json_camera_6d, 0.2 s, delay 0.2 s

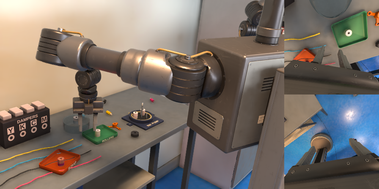R 443 -86 1493, -8 92 38, 86 -13 49, 110. L -212 129 1291, -7 92 37, 97 -2 23, 42. Base. Camera 700, 8 -92 -38
{"right": {"position": [0.443, -0.086, 1.493], "rotation": [-0.496, -0.365, 0.788, 0.865, -0.128, 0.486], "gripper": 0.110}, "left": {"position": [-0.212, 0.129, 1.291], "rotation": [-0.221, -0.381, 0.898, 0.972, -0.016, 0.232], "gripper": 0.042}, "base": [0.000, 0.000, 0.000]}

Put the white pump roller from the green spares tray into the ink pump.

{"right": {"position": [0.443, -0.086, 1.493], "rotation": [-0.496, -0.365, 0.788, 0.865, -0.127, 0.486], "gripper": 0.110}, "left": {"position": [-0.183, 0.117, 1.358], "rotation": [-0.220, -0.385, 0.896, 0.973, -0.016, 0.231], "gripper": 0.042}, "base": [0.000, 0.000, 0.000]}
